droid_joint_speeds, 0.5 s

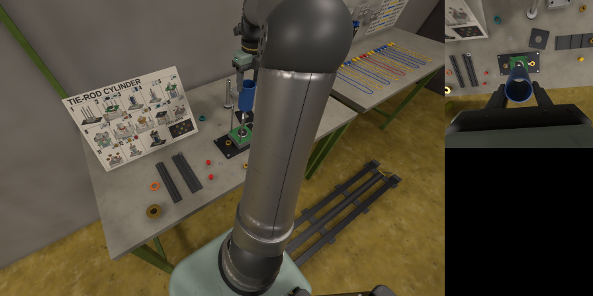R joints 44 16 12 90 -3 74 -32, 453 -277 290, 1 0 -100, 1 -100 0, 57. Torso joints 533. Base. Camera -3 110 679, 53 -33 -78, -53 -85 0

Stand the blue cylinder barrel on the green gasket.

[0.07, 0.13, 0.08, 0.29, -0.07, -0.40, 0.05, 0.57, 0.000, 0.000, 0.000, 0.000]
